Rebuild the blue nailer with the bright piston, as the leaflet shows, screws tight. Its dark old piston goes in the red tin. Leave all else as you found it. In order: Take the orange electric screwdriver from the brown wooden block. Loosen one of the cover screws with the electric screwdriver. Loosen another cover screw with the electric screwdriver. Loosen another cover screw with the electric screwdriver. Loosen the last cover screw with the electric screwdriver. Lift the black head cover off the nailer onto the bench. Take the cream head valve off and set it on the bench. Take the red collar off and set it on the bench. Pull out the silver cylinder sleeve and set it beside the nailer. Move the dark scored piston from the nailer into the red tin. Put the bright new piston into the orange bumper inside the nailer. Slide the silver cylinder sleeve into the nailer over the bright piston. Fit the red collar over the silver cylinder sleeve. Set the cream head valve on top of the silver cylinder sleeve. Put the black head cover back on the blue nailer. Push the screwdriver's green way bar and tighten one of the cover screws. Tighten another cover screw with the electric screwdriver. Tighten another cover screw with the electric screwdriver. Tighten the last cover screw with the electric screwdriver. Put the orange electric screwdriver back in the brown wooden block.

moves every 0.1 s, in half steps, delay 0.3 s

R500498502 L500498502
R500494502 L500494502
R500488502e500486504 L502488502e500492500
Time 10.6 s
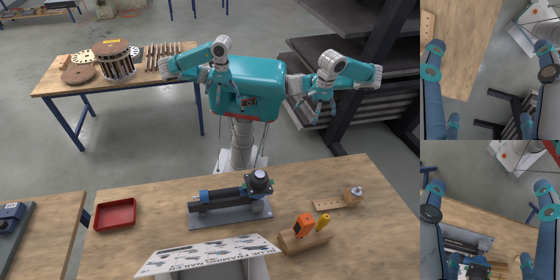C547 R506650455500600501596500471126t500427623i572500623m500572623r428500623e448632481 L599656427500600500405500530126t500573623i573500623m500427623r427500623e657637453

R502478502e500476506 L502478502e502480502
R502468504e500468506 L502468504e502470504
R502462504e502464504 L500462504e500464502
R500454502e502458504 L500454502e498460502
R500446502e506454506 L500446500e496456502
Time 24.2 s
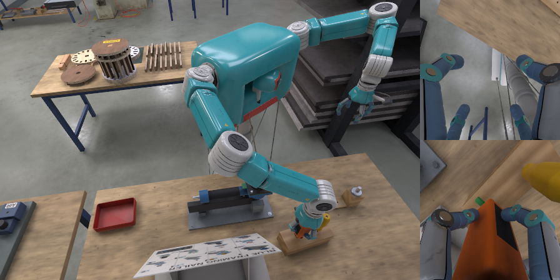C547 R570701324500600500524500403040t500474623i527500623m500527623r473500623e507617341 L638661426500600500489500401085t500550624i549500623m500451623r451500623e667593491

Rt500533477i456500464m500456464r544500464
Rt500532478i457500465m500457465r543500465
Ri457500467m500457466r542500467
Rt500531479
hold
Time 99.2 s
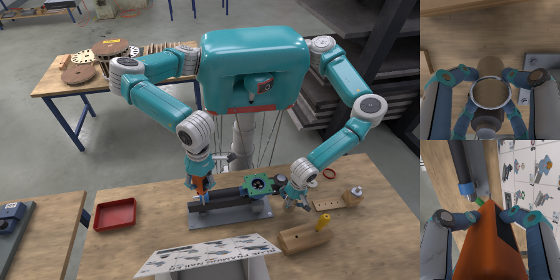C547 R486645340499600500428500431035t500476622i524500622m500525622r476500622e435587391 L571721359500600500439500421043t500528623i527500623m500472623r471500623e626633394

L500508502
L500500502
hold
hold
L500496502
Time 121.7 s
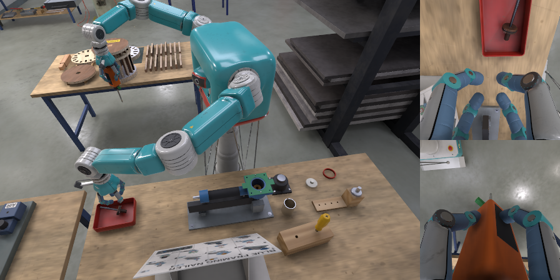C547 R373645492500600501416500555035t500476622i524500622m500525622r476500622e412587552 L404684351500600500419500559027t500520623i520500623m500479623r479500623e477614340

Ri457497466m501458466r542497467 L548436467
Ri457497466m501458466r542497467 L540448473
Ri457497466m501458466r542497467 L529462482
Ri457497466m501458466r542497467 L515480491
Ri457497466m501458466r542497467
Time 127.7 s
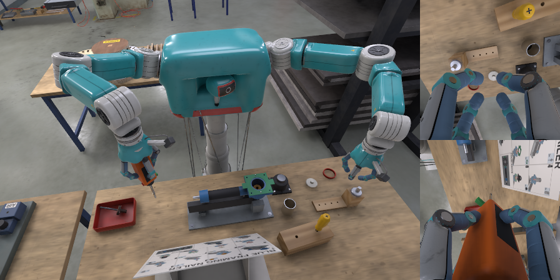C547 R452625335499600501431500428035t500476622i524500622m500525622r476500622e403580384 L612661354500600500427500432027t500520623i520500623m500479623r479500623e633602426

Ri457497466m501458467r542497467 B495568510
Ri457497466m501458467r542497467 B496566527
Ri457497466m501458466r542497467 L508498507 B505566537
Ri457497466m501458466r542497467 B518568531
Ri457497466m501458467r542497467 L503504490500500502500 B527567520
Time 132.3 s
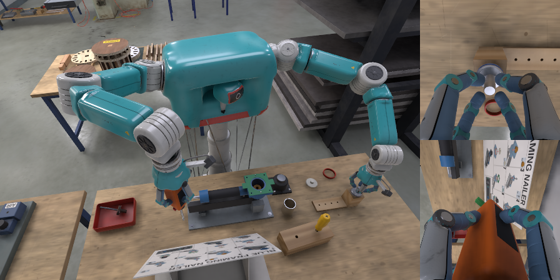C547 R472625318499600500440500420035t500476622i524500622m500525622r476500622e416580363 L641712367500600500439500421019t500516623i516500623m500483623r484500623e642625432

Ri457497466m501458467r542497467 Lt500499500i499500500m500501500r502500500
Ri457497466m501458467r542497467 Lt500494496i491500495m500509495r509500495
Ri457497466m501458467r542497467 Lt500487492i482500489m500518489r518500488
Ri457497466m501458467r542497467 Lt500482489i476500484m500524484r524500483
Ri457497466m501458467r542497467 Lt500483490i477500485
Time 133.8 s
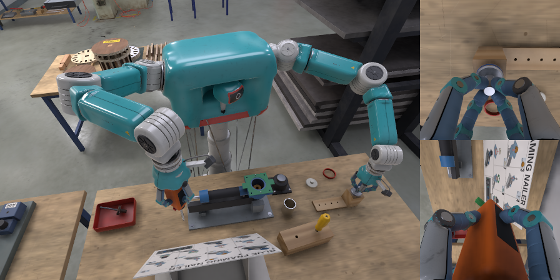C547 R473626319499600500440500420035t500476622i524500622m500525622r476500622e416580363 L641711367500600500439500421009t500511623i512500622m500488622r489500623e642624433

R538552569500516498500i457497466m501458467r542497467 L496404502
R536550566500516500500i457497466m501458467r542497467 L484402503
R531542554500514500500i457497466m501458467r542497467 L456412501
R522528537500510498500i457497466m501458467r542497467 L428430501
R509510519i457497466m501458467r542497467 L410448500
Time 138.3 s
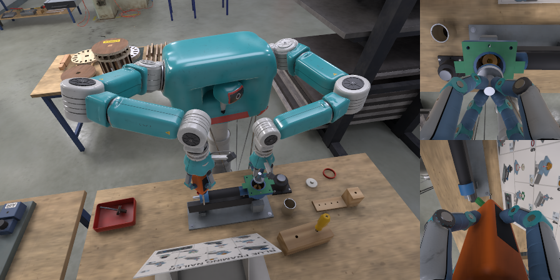C547 R486645340500600500428500431035t500476622i524500622m500525622r476500622e417583361 L536680367501600498439499421009t500511623i512500622m500488622r489500623e603612392

Ri457497466m501458467r542497467 L500508504
Ri457497466m501458467r542497467 L500506504m501522486
Ri457497466m501458467r542497467
Ri457497466m501458467r542497467
Ri457497466m501458467r542497467
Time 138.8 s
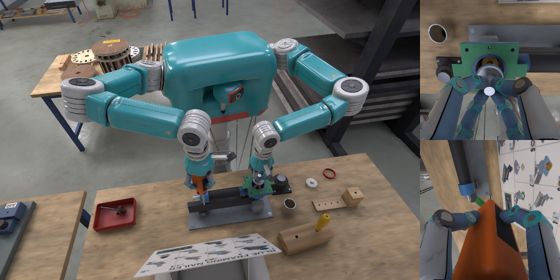C547 R486645340500600500428500431035t500476622i524500622m500525622r476500622e417583361 L536683367501600498439499421009t500511623i512500622m500488622r489500623e603614392

Ri457497466m501458467r542497467
Ri457497466m501458467r542497467 L500502502
Ri457497466m501458467r542497467 L500514502
Ri457497466m501458467r542497467 L500524502
Ri457497466m501458467r542497467 L498526502
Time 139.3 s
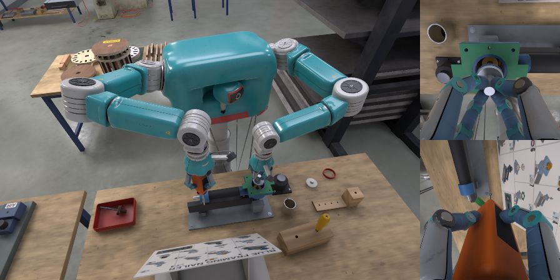C547 R486645340500600500428500431035t500476622i524500622m500525622r476500622e417583361 L536683367501600498439499421009t500511623i512500622m500488622r489500623e603614392

Ri457497466m501458467r542497467 L500526502
Ri457497466m501458467r542497467 L500526504
Ri457497466m501458467r542497467 L500524504
Ri457497466m501458467r542497467 L500518502
Ri457497466m501458467r542497467 L500512502
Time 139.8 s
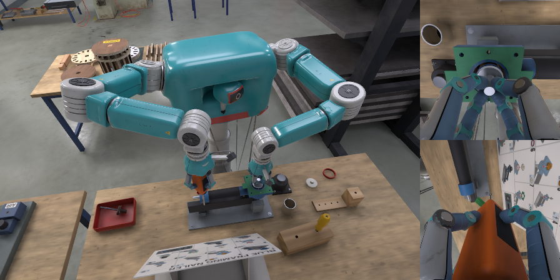C547 R486645340500600500428500431035t500476622i524500622m500525622r476500622e417583361 L536690367501600498439499421009t500511623i512500622m500488622r489500623e602619392

Ri457497466m501458467r542497467
Ri457497466m501458467r542497467
Ri457497466m501458467r542497467 Lm501522486r521500486
Ri457497466m501458467r542497467 Lm501522486
Ri457497466m501458467r542497467 Lt500490494i486500492m501514492r514500492
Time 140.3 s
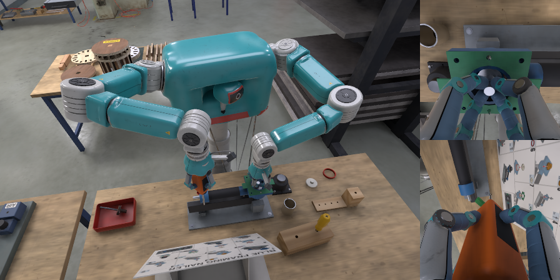C547 R486645340500600500428500431035t500476622i524500622m500525622r476500622e417583361 L536694367501600498439499421009t500511623i512500622m500488622r489500623e602621392

Ri457497466m501458467r542497467 Lt500498499i497500499m500503499r503500499
Ri457497466m501458467r542497467 Lt500501500i501500500m500499500r499500500
Ri457497466m501458467r542497467 L500500502t500502500i502500500m500498500r498500500
Ri457497466m501458467r542497467 Lt500503500i503500500m500497500r497500500
Ri457497466m501458467r542497467
Ri457497466m501458467r542497467 Li502500500m500498500
Ri457497466m501458467r542497467 Lt500502500i501500500m500499500r498500500
Ri457497466m501458467r542497467
Ri457497466m501458467r542497467
Ri457497466m501458467r542497467 Lm500499500r499500500
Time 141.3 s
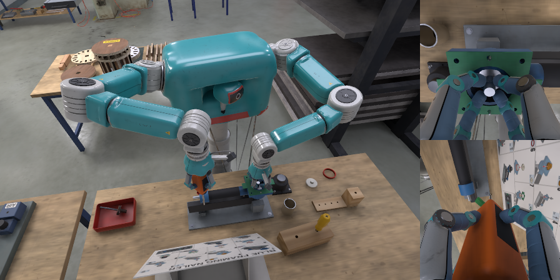C547 R486645340500600500428500431035t500476622i524500622m500525622r476500622e417583361 L536695367501600498439499421018t500516623i516500623m500484623r485500623e602621392

Ri457497466m501458467r542497467
Ri457497466m501458467r542497467
Ri457497466m501458467r542497467 L500486502t500506500i507500500m500493500r493500500
Ri457497466m501458467r542497467 L500462502t500515500i515500500m500485500r485500500
Ri457497466m501458467r542497467 L508440501t500520500i521500500m500480500r479500500
Ri457497466m501458467r542497467 L532432496
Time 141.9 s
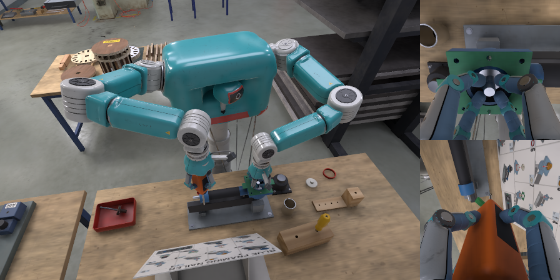C547 R486645340500600500428500431035t500476622i524500622m500525622r476500622e417583361 L536695367501600498439499421020t500517623i516500623m500483623r483500623e602621392

Ri457497466m501458467r542497467 L559440488
Ri457497466m501458467r542497467 L581466483r496500500
Ri457497466m501458467r542497467 L593490482502500500500
Ri457497466m501458467r542497467 L596506480
Ri457497466m501458467r542497467 L589522482502500500500
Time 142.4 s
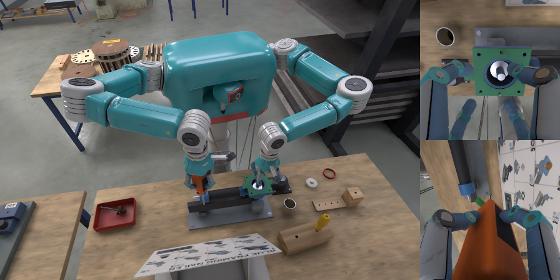C547 R486645340500600500428500431035t500476622i524500622m500525622r476500622e417583361 L545680365501600498439499421061t500538623i537500623m500463623r463500623e612612397

Ri457497466m501458467r542497467 L577548485e534520528
Ri457497466m501458467r542496467 L557568490e519530517
Ri457497466m501458467r542496467 L528584496500500500500e504544506
Ri457497466m501458467r542496467 L506594500e488554495
Ri457497466m501458467r542496467 L500594504
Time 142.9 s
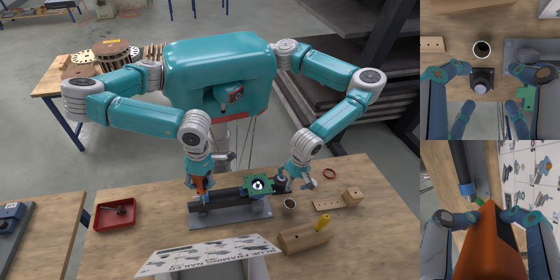C547 R486645340500600500428500431035t500476622i524500622m500525622r476500622e417583361 L569688360500600499439500421062t500538623i538500623m500462623r462500623e623616405

Ri457497466m501458467r542496467 L500586504
Ri457497466m501458467r542496467 L500568504
Ri457497466m501458467r542496467 L500548504
Ri457497466m501458467r542496467 L498520502
Ri457497466m501458467r542496467
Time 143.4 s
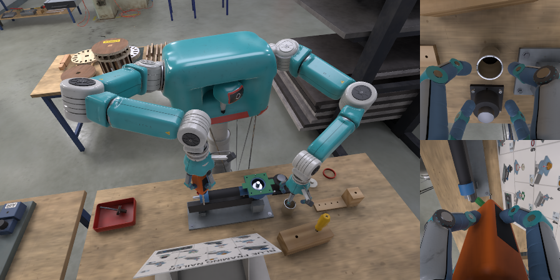C547 R486645340500600500428500431035t500476622i524500622m500525622r476500622e417583361 L571713359500600500439500421062t500538623i538500623m500462623r462500623e619630405

Ri457497466m501458467r542496467 L500496502
Ri457497466m501458467r542496467
Ri457497466m501458467r542496467 L500504502t500498500i498500500m500501500r502500500
Ri457497466m501458467r542496467 L500520502t500493498i490500498m500509498r510500498
Ri457497466m501458467r542496467 L500530504t500498500i498500500m500502500r502500500
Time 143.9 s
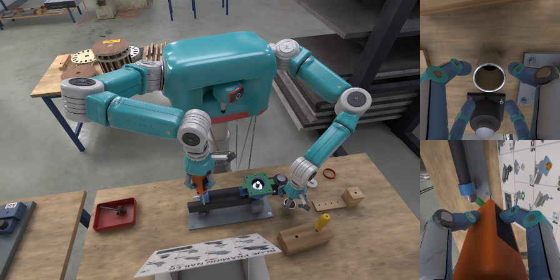C547 R486645340500600500428500431035t500476622i524500622m500525622r476500622e417583361 L571718359500600500439500420062t500538623i538500623m500462623r462500623e618632404

Ri457497466m501458467r542496467 L502532504
Ri457497466m501458467r542496467 L502526502
Ri457497466m501458467r542496467 L500512502
Ri457497466m501458467r542496467
Ri457497466m501458467r542496467
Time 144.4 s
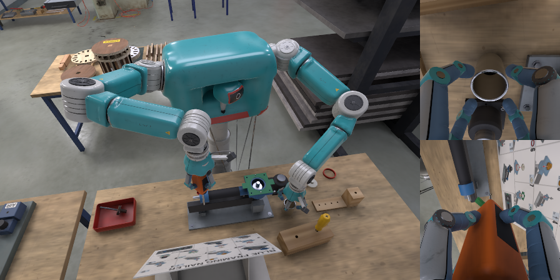C547 R486645340500600500428500431035t500476622i524500622m500525622r476500622e417583361 L571725359500600500439500420056t500535623i535500623m500465623r465500623e617637405

Ri457497466m501458467r542496467
Ri457497466m501458467r542496467 Lt500495500i495500500m500504500r505500500
Ri457497466m501458467r542496467
Ri457497466m501458467r542496467 Lt500495500i495500500m500504500r505500500
Ri457497466m501458467r542496467 Lt500495500i495500500m500504500r505500500
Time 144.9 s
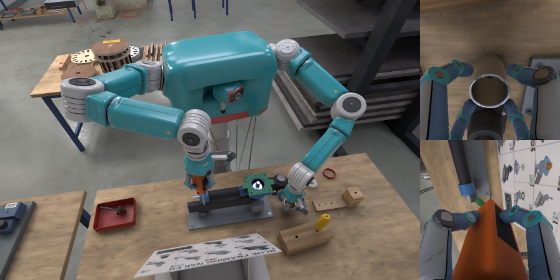C547 R486645340500600500428500431035t500476622i524500622m500525622r476500622e417583361 L571726359500600500439500420057t500535623i536500623m500465623r465500623e616637405

Ri457497466m501458467r542496467 Lt500494500i495500500m500504500r505500500
Ri457497466m501458467r542496467 Lt500500499i501500500m500504500r505500500
Ri457497466m501458467r542496467 Lt500496498i494500498m500505499r506500498
Ri457497466m501458467r542496467 Lt500490496i486500495m500513496r513500495
Ri457497466m501458467r542496467 Lt500484495i479500492m500519493r519500492
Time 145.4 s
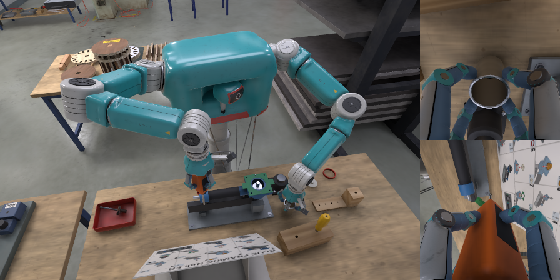C547 R486645340500600500428500431035t500476622i524500622m500525622r476500622e417583361 L571726359500600500439500420046t500529624i530500623m500470623r471500624e616637405

Ri457497466m501458467r542496467 Lt500485495i479500492m500519492r519500492
Ri457497466m501458467r542496467 Lr519500492
Ri457497466m501458467r542496467
Ri457497466m501458467r542496467
Ri457497466m501458467r542496467
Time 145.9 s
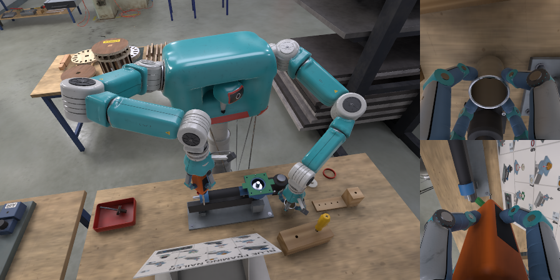C547 R486645340500600500428500431035t500476622i524500622m500525622r476500622e417583361 L571726359500600500439500420043t500527623i529500623m500471623r472500623e616637405

Ri457497466m501458467r542496467
Ri457497466m501458467r542496467 L500490502
Ri457497466m501458467r542496467 L500472502
Ri457497466m501458467r542496467 L500452502
Ri457497466m501458467r542496467 L498434502
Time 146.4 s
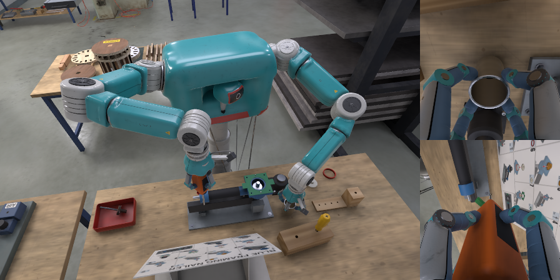C547 R486645340500600500428500431035t500476622i524500622m500525622r476500622e417583361 L571726359500600500439500420043t500528623i529500623m500471622r473500623e617637405

Ri457497466m501458467r542496467 L498420502
Ri457497466m501458467r542496467 L498408502
Ri457497466m501458467r542496467 L498402502
Ri457497466m501458467r542496467 L498398502
Ri457497466m501458467r542496467 L492396503
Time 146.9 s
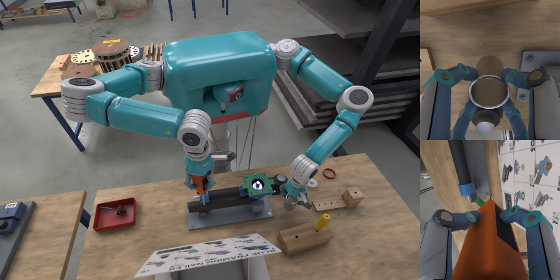C547 R486645340500600500428500431035t500476622i524500622m500525622r476500622e417583361 L571710359500600499439499421043t500528623i529500623m500471622r473500623e621626405

Ri457497466m501458467r542496467 L480398505e500440496
Ri457496466m501458467r542496467 L463406508
Ri457496466m501458467r542496467 L445416514
Ri457496466m501458467r542496467 L429432519
Ri457496466m501458467r542496467 L414452520
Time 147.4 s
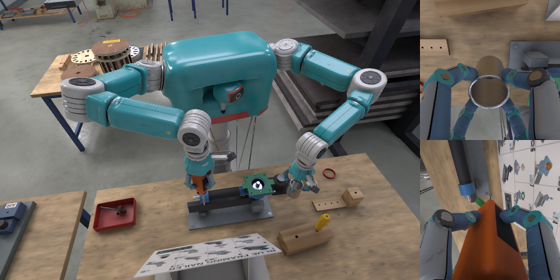C547 R486645340499600500428500431035t500476622i524500622m500525622r476500622e417583361 L568683360500600499439499421043t500528623i529500623m500471622r473500623e622610405

Ri457496466m501458467r542496467 L408470522
Ri457496466m501458467r542496467 L408488522
Ri457496466m501458467r542496467 L421506519
Ri457496466m501458467r542496467 L445528514
Ri457496466m501458467r542496467 L469540510500500502500
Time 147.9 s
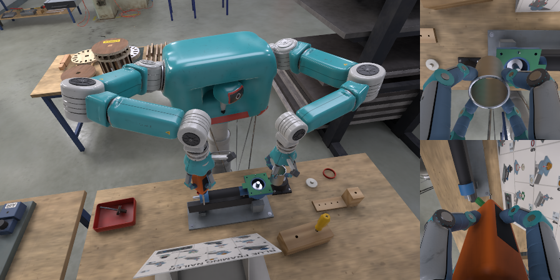C547 R486645340499600500428500431035t500476622i524500622m500525622r476500622e417583361 L546669365501600500439500421043t500528623i529500623m500471622r473500623e609606396

Ri457496466m501458467r542496467 L488538505
Ri457496466m501458467r542496467 L498526504
Ri457496466m501458467r542496467 L500510504
Ri457496466m501458467r542496467
Ri457496466m501458467r542496467
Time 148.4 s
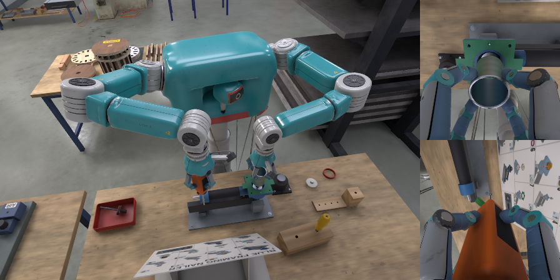C547 R486645340499600500428500431035t500476622i524500622m500525622r476500622e417583361 L536678367500600500439500421043t500528623i529500623m500471622r473500623e603611392

Ri457496466m501458467r542496467
Ri457496466m501458467r542496467
Ri457496466m501458467r542496467 L500498500498500498500
Ri457496466m501458467r542496467 L500500500m501519493
Ri457496466m501458467r542496467 L500502502498500498500m501519493
